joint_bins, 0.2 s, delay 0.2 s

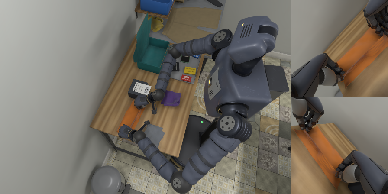R joints 47 22 -88 97 6 -74 84, 498 -24 25, 8 -3 -100, 100 5 8, 0, tips 12 40 125, 17 53 126, 4 51 126, -13 47 121, -28 49 109. L joints 41 42 -71 90 36 -36 27, 560 158 25, 8 -3 -100, -86 50 -9, 0, tips 14 -40 125, 22 -51 126, 5 -49 125, -13 -47 121, -27 -49 109. Torso joints 809. Base. Camera 386 500 1217, 6 -46 -89, -99 -11 -1

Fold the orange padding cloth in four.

128 128 128 128 128 128 128 0 128 128 128 128 128 128 128 128 128 128 128 128 128 128 128 128 128 128 128 128 128 128 0 128 128 128 128 128 128 128 128 128 128 128 128 128 128 128 128 128 128 128
